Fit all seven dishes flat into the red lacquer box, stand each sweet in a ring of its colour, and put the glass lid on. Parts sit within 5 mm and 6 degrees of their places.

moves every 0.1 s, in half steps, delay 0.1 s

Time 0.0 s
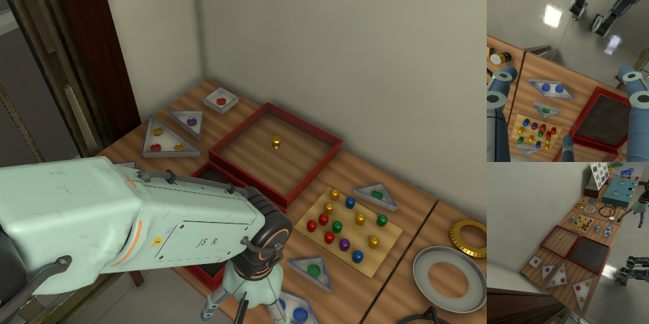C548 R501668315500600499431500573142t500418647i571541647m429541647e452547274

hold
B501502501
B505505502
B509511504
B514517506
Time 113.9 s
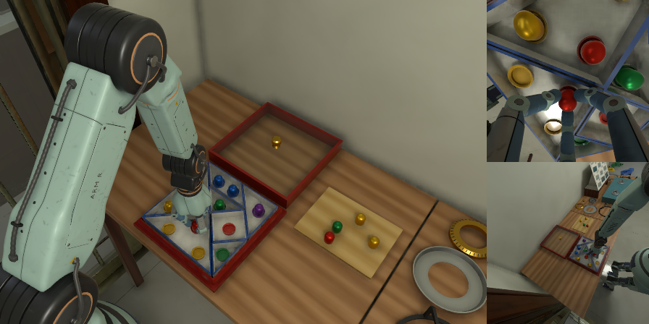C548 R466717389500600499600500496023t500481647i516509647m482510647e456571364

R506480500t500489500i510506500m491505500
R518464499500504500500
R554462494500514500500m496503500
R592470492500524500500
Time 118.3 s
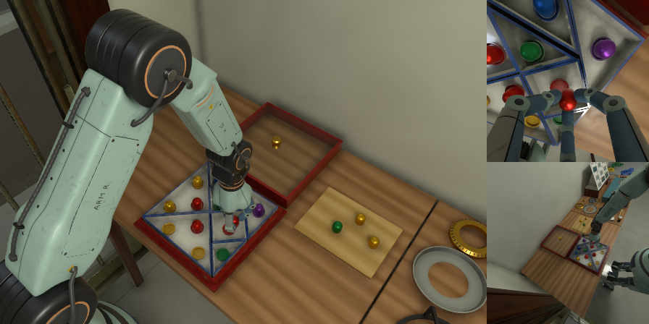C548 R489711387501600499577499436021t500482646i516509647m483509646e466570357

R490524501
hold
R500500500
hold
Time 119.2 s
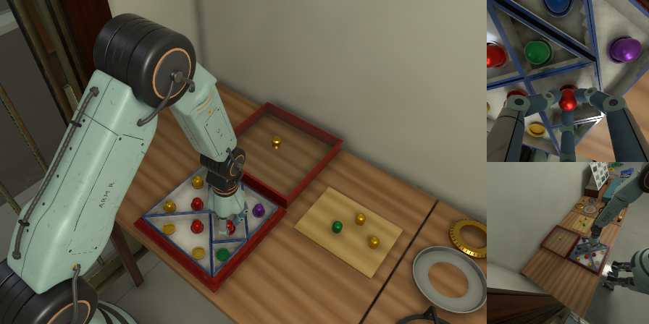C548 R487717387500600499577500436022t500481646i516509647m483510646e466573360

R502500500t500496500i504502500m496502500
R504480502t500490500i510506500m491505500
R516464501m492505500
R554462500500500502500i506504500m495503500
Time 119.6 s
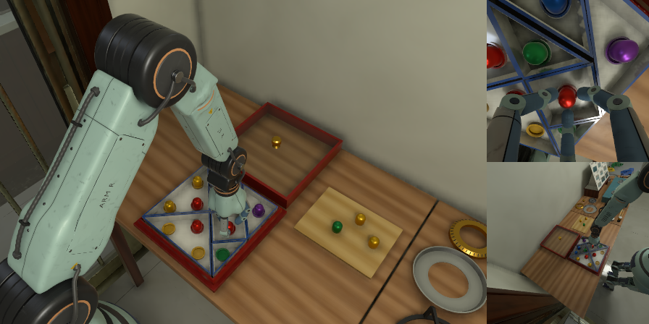C548 R488715388500600499577499436036t500474647i522512647m477513647e466573360

R592470502500500504500
R616484502500498506500
R628494501
R628500501500500504500
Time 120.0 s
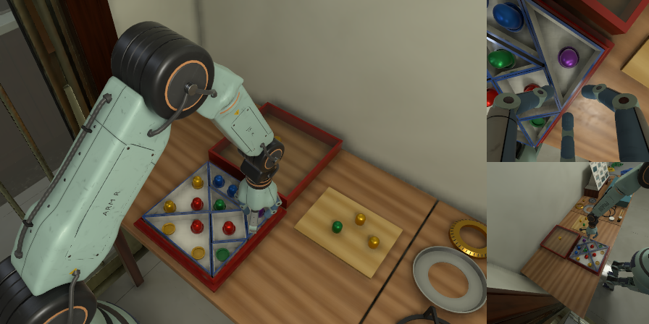C548 R508709388497600500577502437044t500470647i526515647m474515647e472573355

R626500501502500504500
R630502501502500504500
R628502501
R622504502500500502500
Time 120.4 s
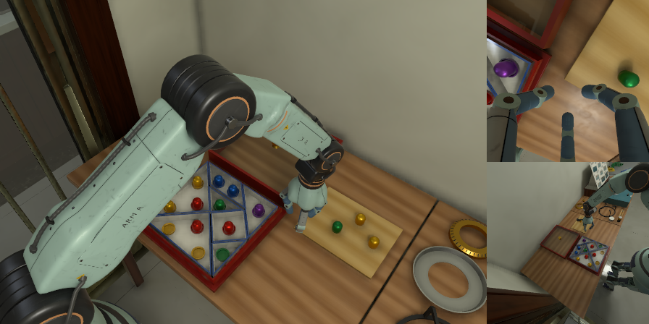C548 R536710388493600500577506436044t500470647i526515647m474515647e486585353

R612508502500500502500
R582518502
R548522503502500500500
R520516503
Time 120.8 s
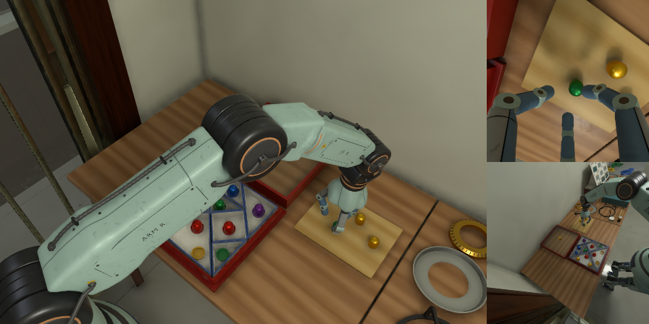C548 R557713388491600500577508437044t500470647i526515647m474515647e498601352

R506506502
hold
hold
R500514500t500505500i495497500m504498500
R498526500
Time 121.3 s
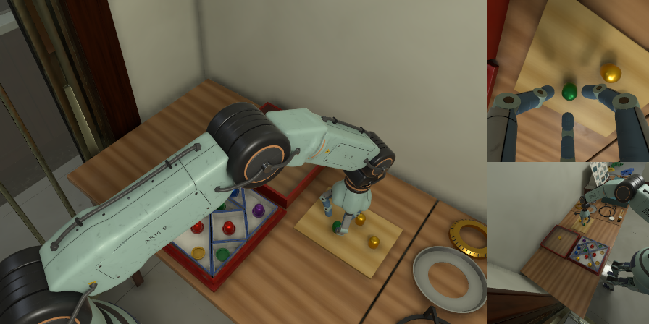C548 R558714389491600501577508437044t500470647i526515647m474515647e500605352

R498528500t500505500i495497500m504498500
R500522500t500505500i495497499m504498500
R500514500t500505500i495497499m504498500
Rt500505500i495497500m504498500
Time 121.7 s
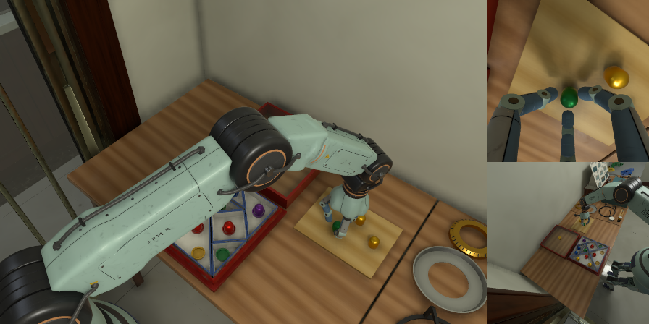C548 R558719389491600501577508437032t500476647i521512647m478512647e500608353

R500500500t500505500i496498500m504497500
Rt500505500i496498500m504497500
Rt500499500i499500500m505497500
R500496500t500503499i496497498m504498498
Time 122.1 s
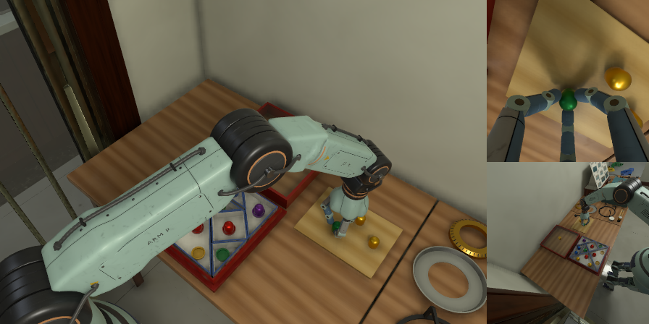C548 R558720389491600501577508437023t500481647i516510647m482510647e501609353

R498480500t500506497i492495496m507496496
R492460497t500505498i494497497m504498497
R461448489
R429448481
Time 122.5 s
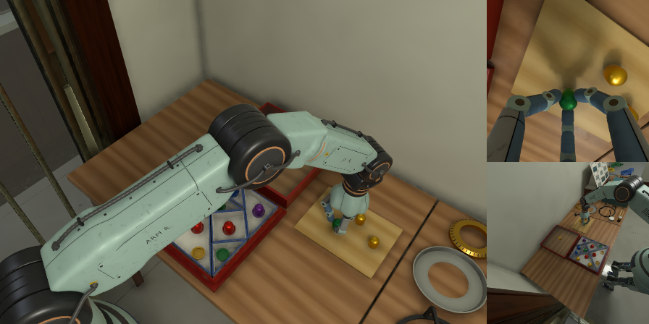C548 R557716388491600501577508437021t500482646i516509647m483510646e499605352

R400464475m505497498
R386486470t500504498i494496497
R377496466t500505498m506497497
R375500467i493496497
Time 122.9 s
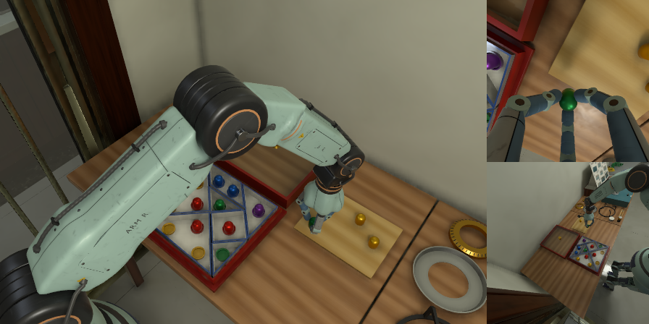C548 R538708383492600502577507437021t500482646i516509647m483510646e489585350

R376500469
R376500469
R373500467
R380502468
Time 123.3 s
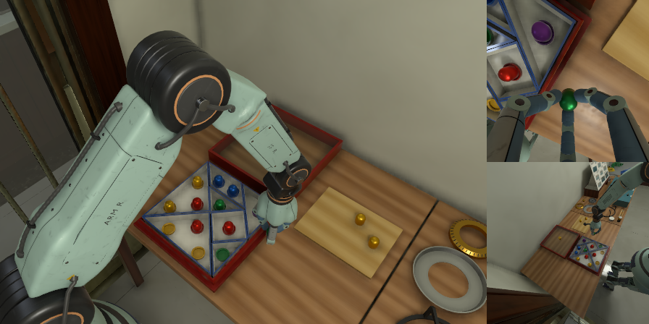C548 R510708376492600501577507437021t500482646i516509647m483510646e477572348

R394512471
R408524474
R441532484
R474534494
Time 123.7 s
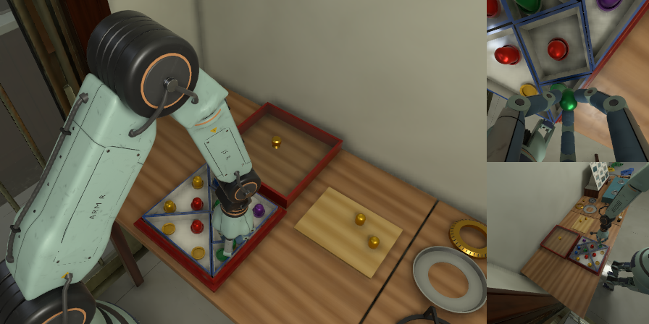C548 R487710370492600501577507437021t500482646i516509647m483510646e468566349

R492524499
R498508498498502500500
hold
R500500500500500500500
